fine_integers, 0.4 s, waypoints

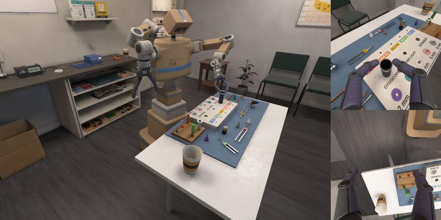R 417 -527 251, 0 0 -100, 0 100 0, 126, tips 0 -74 146, 0 74 147. L 516 78 145, 68 -42 -60, -51 -86 1, 30, tips 0 24 146, 0 -23 147. Base. Camera 1163 -999 634, -67 56 -49, 63 78 2
41738,-52731,25133,-8,-31395,-35,12610,0,-7437,14612,0,7362,14675,51606,7782,14494,25150,-6913,12553,3042,0,2359,14568,0,-2344,14663,0,0,0

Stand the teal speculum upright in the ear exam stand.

41729,-52755,25124,-10,-31405,-29,12610,0,-7436,14613,0,7361,14675,51357,7957,15043,25152,-6913,12551,3284,0,2438,14568,0,-2385,14658,0,2,0
